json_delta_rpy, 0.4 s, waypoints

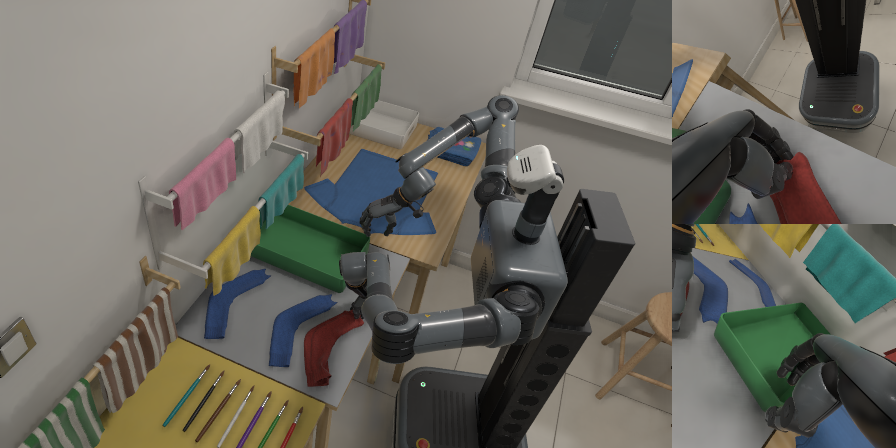R 401 -241 132, 0 0 -100, 100 5 0, 40, tips 17 19 123, 26 75 124, 6 75 124, -15 75 121. L 433 11 20, 26 26 -93, 66 66 36, 0, tips 18 -45 119, 25 -59 124, 6 -59 124, -13 -55 121. Base. Camera 465 1039 1346, 4 -73 -68, -99 -12 7

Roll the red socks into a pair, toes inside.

{"right": {"position": {"x": 0.2, "y": 0.1, "z": 0.0}, "grip": 0.42, "thumb": {"thumb_x": 0.1, "thumb_y": -0.2, "thumb_z": 0.0}, "index": {"index_x": -0.1, "index_y": 0.1, "index_z": 0.0}, "middle": {"middle_x": 0.0, "middle_y": -0.8, "middle_z": -0.1}, "ring": {"ring_x": 0.1, "ring_y": 0.1, "ring_z": 0.0}}, "left": {"position": {"x": 2.4, "y": 1.9, "z": 6.8}, "rotation": {"roll": -3.6, "pitch": 4.1, "yaw": -0.2}, "thumb": {"thumb_x": 3.0, "thumb_y": -19.8, "thumb_z": -10.1}, "index": {"index_x": -1.0, "index_y": 18.0, "index_z": -7.0}, "middle": {"middle_x": 0.0, "middle_y": 9.0, "middle_z": -3.0}, "ring": {"ring_x": 0.0, "ring_y": 1.0, "ring_z": 0.0}}}
